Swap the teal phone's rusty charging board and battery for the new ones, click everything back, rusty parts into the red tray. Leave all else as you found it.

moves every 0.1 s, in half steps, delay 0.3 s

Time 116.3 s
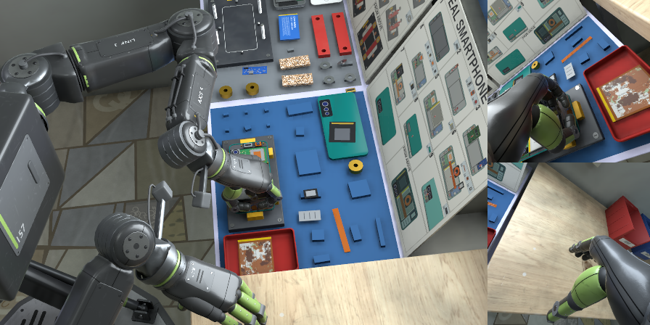C552 R464774391500600499598500480096t515488623i521606624m504606625r487607622l472604602e399756336 L473813462499600499401499487003t518466606i519439608m507457574r490460566l479461560e447771534

Lt500503500i501505500
L496504498502500500500t500499498i500503498m500500499r500500499l500500499
Lt500495497i500505496m500500497r500500497l500500498
Lt500492496i501507495l501500497
Lt501493496m500500497r500500497
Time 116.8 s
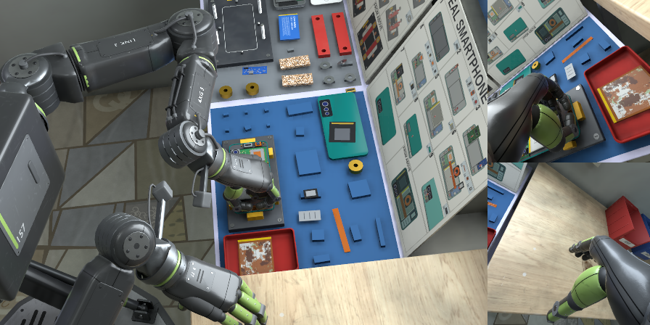C552 R464774391499600499598500480096t515488623i521606624m504606625r487607622l472604602e399756336 L474813462500600499401499487000t518464607i519445609m507457574r490460566l479461560e447771534

Lt501492496i502509495m500500497r500500497l501499497
L496502498m500500497r500500497
L496500498m500500497r500500497l500500498
L496498498m500500497r500500497l500500498
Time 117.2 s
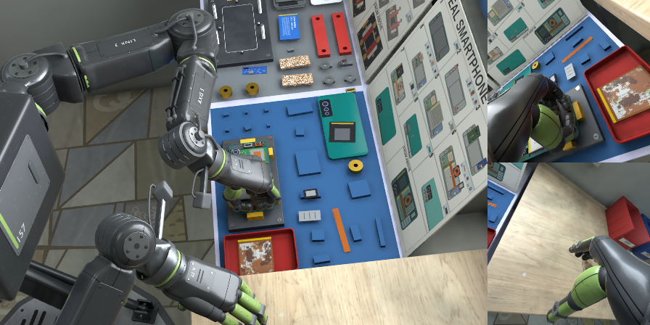C552 R464774391500600499598500480096t515488623i521606624m504606625r487607622l472604602e399756336 L474813462500600500401500487000t518464606i519444608m507457571r490460563l479461557e447771534

hold
Lm500500497r500499498l500499498
hold
hold
